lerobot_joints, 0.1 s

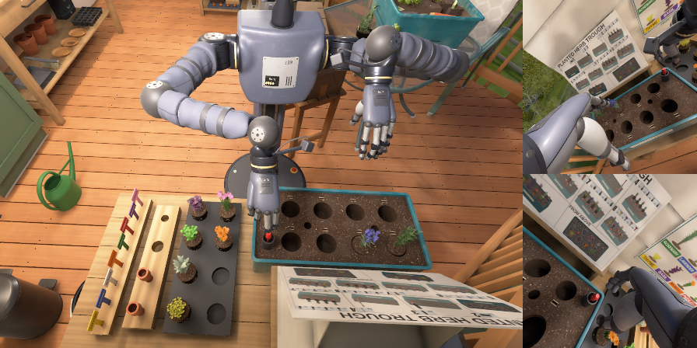R joints 98 25 -87 87 64 -79 62, 638 -70 1070, 1 -1 -100, 100 2 1, 52, tips 15 14 125, 24 80 126, 7 80 126, -10 40 66, -21 40 59. L joints 111 48 -75 116 82 -97 66, 485 170 1191, 0 0 -100, -100 0 0, 96, tips 15 12 123, 21 -106 124, 4 -106 125, -13 -107 122, -28 -104 102. Torso joints 679. Base. Camera 949 -127 1699, -57 6 -82, 5 100 4
{"right_j1.pos": 98.0, "right_j2.pos": 25.5, "right_j3.pos": -86.7, "right_j4.pos": 87.4, "right_j5.pos": 63.8, "right_j6.pos": -79.4, "right_j7.pos": 62.4, "right_grip.pos": 54, "right_thumb_x.pos": 14.6, "right_thumb_y.pos": 13.6, "right_thumb_z.pos": 124.6, "right_index_x.pos": 23.7, "right_index_y.pos": 80.0, "right_index_z.pos": 125.8, "right_middle_x.pos": 6.6, "right_middle_y.pos": 80.2, "right_middle_z.pos": 125.5, "right_ring_x.pos": -9.7, "right_ring_y.pos": 40.3, "right_ring_z.pos": 65.8, "right_little_x.pos": -21.4, "right_little_y.pos": 39.5, "right_little_z.pos": 59.2, "left_j1.pos": 111.1, "left_j2.pos": 47.9, "left_j3.pos": -74.8, "left_j4.pos": 115.7, "left_j5.pos": 81.9, "left_j6.pos": -97.5, "left_j7.pos": 65.9, "left_grip.pos": 100, "left_thumb_x.pos": 15.1, "left_thumb_y.pos": 12.0, "left_thumb_z.pos": 123.1, "left_index_x.pos": 21.1, "left_index_y.pos": -105.7, "left_index_z.pos": 124.2, "left_middle_x.pos": 4.0, "left_middle_y.pos": -106.2, "left_middle_z.pos": 125.3, "left_ring_x.pos": -12.5, "left_ring_y.pos": -106.9, "left_ring_z.pos": 121.5, "left_little_x.pos": -28.1, "left_little_y.pos": -104.4, "left_little_z.pos": 102.2, "t1.pos": 679.4, "forward.pos": 0.0, "left.pos": 0.0, "turn_left.pos": 0.0}

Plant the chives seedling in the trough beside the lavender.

{"right_j1.pos": 97.7, "right_j2.pos": 33.5, "right_j3.pos": -88.2, "right_j4.pos": 99.0, "right_j5.pos": 63.1, "right_j6.pos": -80.7, "right_j7.pos": 67.9, "right_grip.pos": 54, "right_thumb_x.pos": 14.7, "right_thumb_y.pos": 13.7, "right_thumb_z.pos": 124.6, "right_index_x.pos": 23.6, "right_index_y.pos": 80.0, "right_index_z.pos": 125.8, "right_middle_x.pos": 6.7, "right_middle_y.pos": 80.1, "right_middle_z.pos": 125.6, "right_ring_x.pos": -9.7, "right_ring_y.pos": 40.4, "right_ring_z.pos": 65.1, "right_little_x.pos": -21.4, "right_little_y.pos": 39.5, "right_little_z.pos": 58.9, "left_j1.pos": 111.1, "left_j2.pos": 48.0, "left_j3.pos": -74.7, "left_j4.pos": 115.7, "left_j5.pos": 81.9, "left_j6.pos": -97.5, "left_j7.pos": 65.9, "left_grip.pos": 100, "left_thumb_x.pos": 15.1, "left_thumb_y.pos": 12.0, "left_thumb_z.pos": 123.1, "left_index_x.pos": 21.1, "left_index_y.pos": -105.7, "left_index_z.pos": 124.2, "left_middle_x.pos": 4.0, "left_middle_y.pos": -106.2, "left_middle_z.pos": 125.3, "left_ring_x.pos": -12.5, "left_ring_y.pos": -106.9, "left_ring_z.pos": 121.5, "left_little_x.pos": -28.1, "left_little_y.pos": -104.4, "left_little_z.pos": 102.2, "t1.pos": 679.3, "forward.pos": 0.0, "left.pos": 0.0, "turn_left.pos": 0.0}
